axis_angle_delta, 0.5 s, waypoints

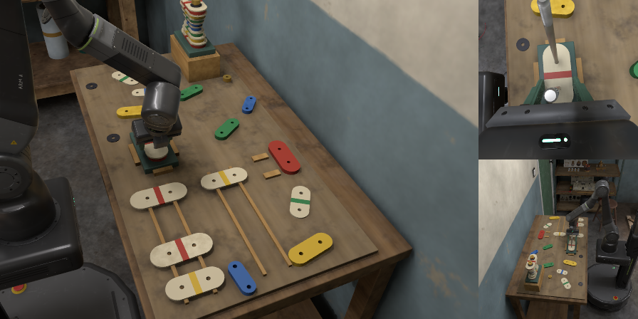R 400 71 62, -2 51 -86, 100 3 0, 56. Camera 250 -843 823, 29 69 -67, 93 -36 4

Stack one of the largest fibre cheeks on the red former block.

position: 0.0 0.1 -0.1; rotation: 0.00 -0.27 0.96 0.6; gripper: 6.9
